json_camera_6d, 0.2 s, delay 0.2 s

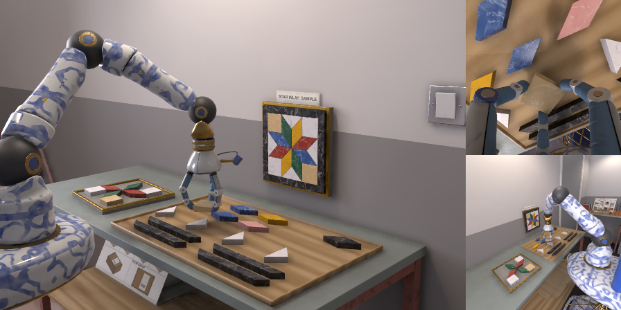R -72 130 1366, 3 98 21, -37 21 -91, 57, tips 0 -34 146, 32 18 147, -33 19 146. Base. Camera 491, -2 -98 -22
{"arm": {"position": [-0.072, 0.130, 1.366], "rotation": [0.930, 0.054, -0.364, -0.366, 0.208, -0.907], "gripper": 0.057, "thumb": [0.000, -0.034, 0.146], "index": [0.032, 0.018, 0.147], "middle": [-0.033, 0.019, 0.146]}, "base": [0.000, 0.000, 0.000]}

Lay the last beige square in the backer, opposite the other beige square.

{"arm": {"position": [-0.133, 0.113, 1.449], "rotation": [0.988, 0.002, -0.157, -0.154, 0.216, -0.964], "gripper": 0.042, "thumb": [0.000, -0.027, 0.144], "index": [0.019, 0.013, 0.143], "middle": [-0.020, 0.013, 0.143]}, "base": [0.000, 0.000, 0.000]}
